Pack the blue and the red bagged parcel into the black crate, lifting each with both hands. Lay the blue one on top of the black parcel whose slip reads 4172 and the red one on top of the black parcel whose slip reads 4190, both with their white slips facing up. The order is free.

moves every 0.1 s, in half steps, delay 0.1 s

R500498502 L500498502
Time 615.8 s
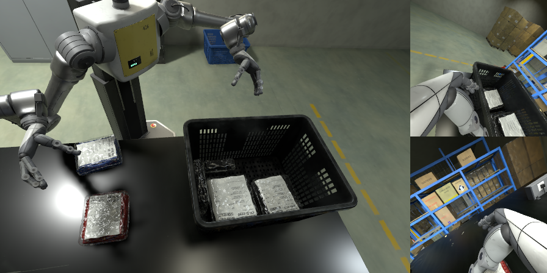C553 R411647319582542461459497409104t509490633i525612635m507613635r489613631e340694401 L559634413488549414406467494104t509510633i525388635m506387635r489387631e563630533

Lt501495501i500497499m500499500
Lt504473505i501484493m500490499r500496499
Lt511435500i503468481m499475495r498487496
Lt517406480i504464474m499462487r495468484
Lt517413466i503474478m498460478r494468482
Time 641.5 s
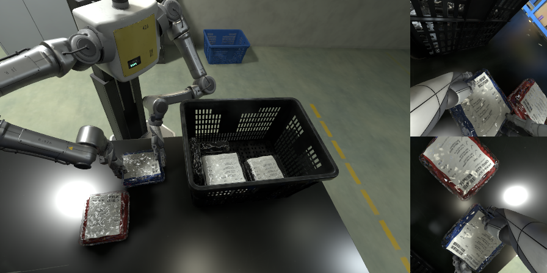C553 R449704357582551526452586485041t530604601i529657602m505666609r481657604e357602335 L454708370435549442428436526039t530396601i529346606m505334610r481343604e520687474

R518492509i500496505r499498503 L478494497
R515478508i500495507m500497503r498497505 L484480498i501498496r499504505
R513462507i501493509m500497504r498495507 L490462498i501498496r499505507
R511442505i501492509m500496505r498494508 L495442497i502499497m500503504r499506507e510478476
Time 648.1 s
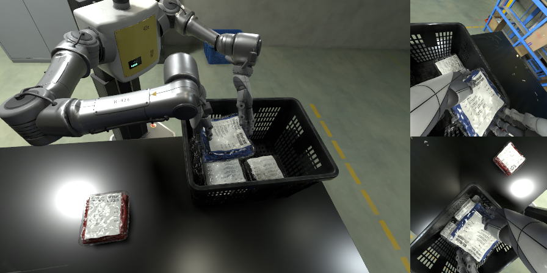C553 R531621349585544527457590487039t530604601i529655605m505666610r481656606e419596326 L534627362435551443427437526040t530396601i529344601m505334610r481344605e554634472

R605548517 L590550510i499502503m501504504
R603552517i502497504 L588552511497502503500r501507508
R601558518 L586558511i499502504
R597562517502502490500 L582562510i499504506
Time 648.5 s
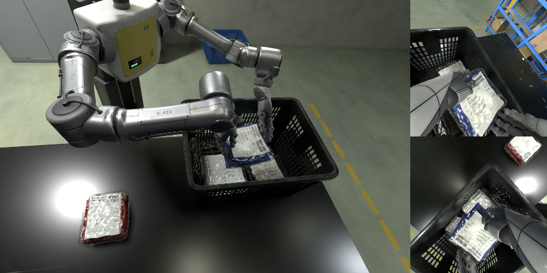C553 R552632351586544527458590488040t530604601i529655604m505666610r481656605e438602330 L554638364435551443427436526040t530396601i529345602m505334610r481343605e556638479

R595564517 L580564509i499503505
R589566515r498496505 L572566509i500502504
R581566515 L566566508r502507508
R570564515 L556566507
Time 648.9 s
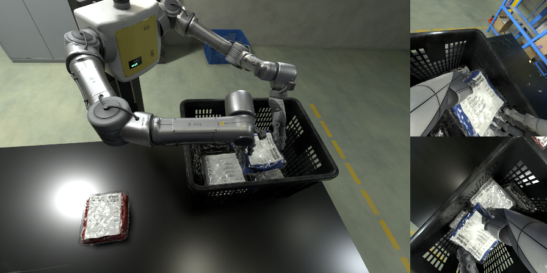C553 R571646353586543527459590488040t530604601i529656604m505666610r481656605e454610338 L573651366435551443428436526040t530396601i529345604m504335610r481343605e556641481

R562562515i501495504 L546562505
R554560513r499496505 L536558503i499502502m502503504
R547556511 L529556501i499502501r501508508
R541554510 L522554501
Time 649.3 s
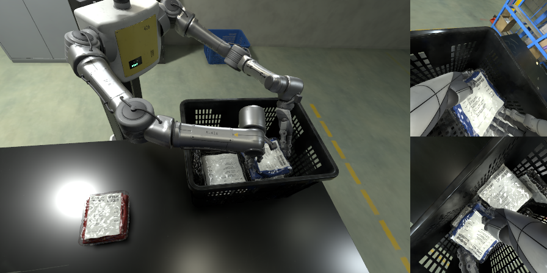C553 R583660355586543527459590488039t530604601i529655605m505666610r481657605e465617346 L586665368435550443428436526040t530396601i529345605m504334610r481343605e555644480

R535552508 L518554500i499502501
R531552509 L515550499i499502500
R527548509 L509548498
R520540509r499495504 L504540499i499500497m503503504
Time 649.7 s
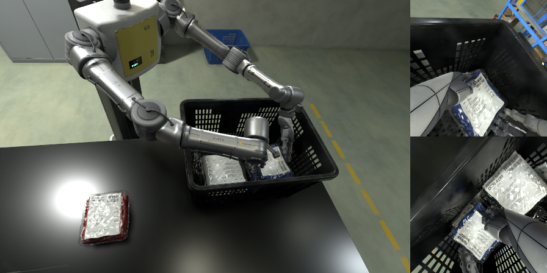C553 R590671355586543527459590488039t530604601i529654604m505666610r481657605e472624353 L592676368435550443427436526039t530396601i529348608m504334611r481344606e553646477

R517528508 L498530500i500498496r501506507
R511514507i502496505 L490514498
R506502508504502493500i502496505 Lm501504503
Li500500501m501504503
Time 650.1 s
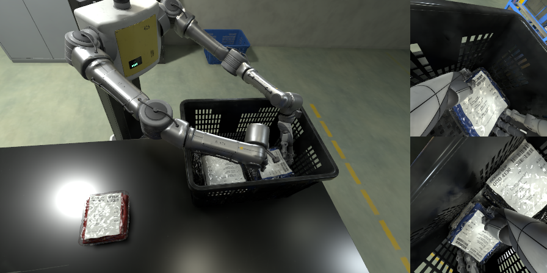C553 R593679356586543526459590487040t530604601i529655603m505666610r481656605e475628357 L596685369435551443427437526041t530396601i529344601m506334610r481344606e552647475

Rr498495505 L487496495i500501502m501503502r502506506
Ri502495506 Li500501503m501504502
L485496494i500503504
Li500503504m500502500r501505504
